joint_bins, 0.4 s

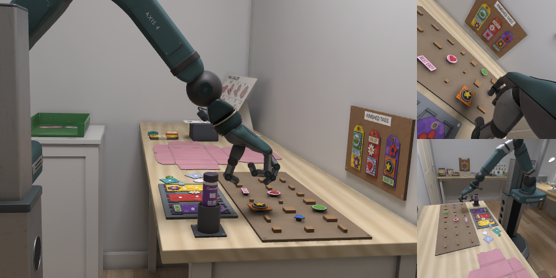R joints 96 29 111 3 -4, 14 -564 71, -4 1 -100, -5 -100 -1, 34, tips 15 13 110, 15 81 112, 6 44 74. Torso joints 595. Base. Camera -957 -301 343, 97 -16 -17, -16 -99 4

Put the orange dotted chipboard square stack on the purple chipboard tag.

119 155 106 123 124 91 128 128 128 128 128 128 128 128 128 128 128 128 128
